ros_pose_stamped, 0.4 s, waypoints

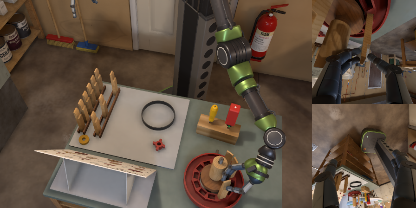R 389 -378 231, -19 25 -95, -96 -27 12, 126, tips 0 -75 146, 12 74 147, -12 74 147. L 347 815 175, 69 -27 -67, 32 95 -6, 16, tips 0 17 145, 12 -16 147, -12 -17 146. Base. Camera 802 1046 1233, -32 -51 -80, -85 52 0
right_pose: {position: {x: 0.3887, y: -0.3777, z: 0.2310}, orientation: {x: -0.782, y: 0.603, z: 0.152, w: 0.040}}
right_gripper: {position: 0.1261}
right_thumb: {thumb_x: 0.0000, thumb_y: -0.0749, thumb_z: 0.1456}
right_index: {index_x: 0.0115, index_y: 0.0737, index_z: 0.1467}
right_middle: {middle_x: -0.0115, middle_y: 0.0737, middle_z: 0.1467}
left_pose: {position: {x: 0.3466, y: 0.8150, z: 0.1750}, orientation: {x: 0.135, y: 0.905, z: -0.090, w: 0.394}}
left_gripper: {position: 0.0163}
left_thumb: {thumb_x: 0.0000, thumb_y: 0.0168, thumb_z: 0.1452}
left_index: {index_x: 0.0115, index_y: -0.0164, index_z: 0.1466}
left_middle: {middle_x: -0.0115, middle_y: -0.0166, middle_z: 0.1464}
base: {forward: 0.0000, left: 0.0000, turn_left: 0.000}

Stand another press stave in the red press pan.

right_pose: {position: {x: 0.3887, y: -0.3776, z: 0.2311}, orientation: {x: -0.782, y: 0.603, z: 0.153, w: 0.041}}
right_index: {index_x: 0.0115, index_y: 0.0736, index_z: 0.1468}
left_pose: {position: {x: 0.3467, y: 0.8146, z: 0.1918}, orientation: {x: 0.135, y: 0.905, z: -0.089, w: 0.394}}
left_gripper: {position: 0.0206}
left_thumb: {thumb_x: 0.0000, thumb_y: 0.0191, thumb_z: 0.1451}
left_index: {index_x: 0.0115, index_y: -0.0187, index_z: 0.1465}
left_middle: {middle_x: -0.0115, middle_y: -0.0190, middle_z: 0.1463}
base: {forward: 0.0000, left: 0.0001, turn_left: 0.000}
